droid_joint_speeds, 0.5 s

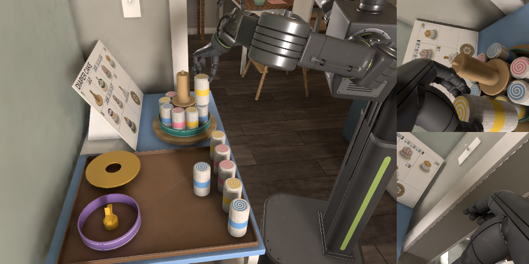R joints 137 71 -110 130 -108 72 -118, 477 -251 1175, 26 0 -97, 97 0 26, 81, tips 13 -10 103, 18 89 104, 3 89 105, -11 90 102, -24 88 86. L joints 114 40 -109 119 66 -65 51, 509 98 1046, 13 23 -97, -86 51 1, 38, tips 13 -13 104, 20 -62 105, 6 -67 105, -9 -35 47, -18 -35 43. Torso joints 715. Base. Camera 331 941 1447, 18 -79 -59, -97 -23 0

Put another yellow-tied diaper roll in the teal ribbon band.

[0.00, 0.00, 0.00, 0.00, 0.00, 0.00, 0.00, 0.00, 0.000, 0.000, 0.000, 0.000, 0.000, 0.000, 0.000, 0.000, 0.000, 0.000, 0.000, 0.000, 0.000, 0.000, 0.000, -0.13, -0.67, 0.05, -0.69, 0.08, 0.03, -0.01, 0.71, 0.000, 0.000, 0.000, 0.000, 0.000, 0.000, 0.000, 0.000, 0.000, 0.000, 0.000, 0.000, 0.000, 0.000, 0.000, -0.001, 0.000, 0.000, 0.000]
